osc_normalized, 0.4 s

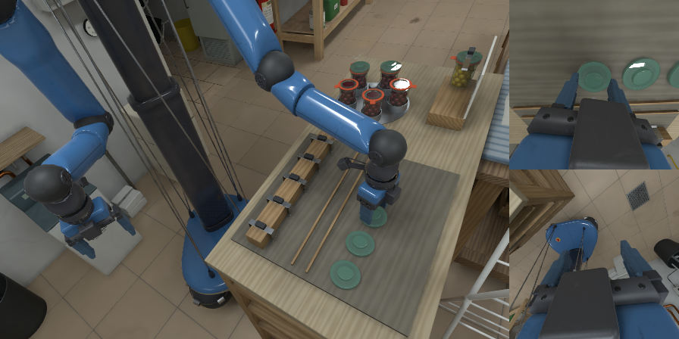R 315 -288 135, 0 0 -100, 0 -100 0, 94. L 593 306 40, 0 0 -100, 18 -98 0, 56. Base. Camera 871 -74 719, -65 23 -73, 51 84 -19

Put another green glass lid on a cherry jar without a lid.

[0.000, 0.000, 0.000, 0.000, 0.000, 0.000, -1.00, 0.003, 0.000, -0.046, 0.002, -0.007, 0.000, 0.66, 0.000, 0.000, 0.000]
